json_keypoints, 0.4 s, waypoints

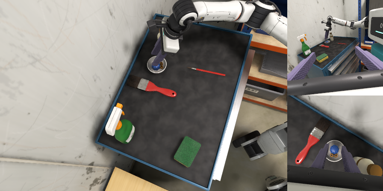R 461 -614 85, 39 -15 -91, -36 -93 0, 41. L 382 99 233, -8 -98 -16, -100 8 -3, 128. Camera 581 -187 798, -2 -38 -92, -91 38 -14
{"right": {"points": [413.6, -596.5, 193.9, 471.7, -585.9, 85.0, 449.6, -643.0, 84.9]}, "left": {"points": [390.7, 217.0, 252.8, 307.9, 104.9, 231.3, 455.4, 92.9, 235.6]}}

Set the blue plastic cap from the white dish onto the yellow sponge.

{"right": {"points": [410.3, -599.3, 140.6, 467.9, -586.6, 31.7, 448.1, -644.4, 31.6]}, "left": {"points": [390.7, 217.0, 252.7, 307.9, 104.9, 231.3, 455.4, 92.9, 235.6]}}
